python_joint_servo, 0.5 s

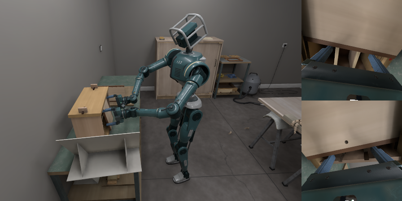R joints 71 0 -113 58 -5 -68 27, 682 -14 151, 98 -13 -18, 18 -2 98, 110. L joints 50 31 -71 71 -35 -30 10, 706 179 148, 98 -13 -18, -18 2 -98, 110. Torso joints 504. Base. Camera 613 1202 840, -20 -85 -49, -97 23 0
right.servo_j([1.246, 0.002, -1.964, 1.013, -0.089, -1.193, 0.465])
right.gripper.move(0.110)
left.servo_j([0.870, 0.538, -1.234, 1.242, -0.603, -0.527, 0.171])
left.gripper.move(0.110)
torso.move(0.504)
base.move(0.000, 0.000, 0.000)

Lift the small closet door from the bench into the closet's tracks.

right.servo_j([1.263, 0.014, -1.955, 1.045, -0.082, -1.204, 0.449])
left.servo_j([0.885, 0.548, -1.242, 1.268, -0.568, -0.536, 0.144])
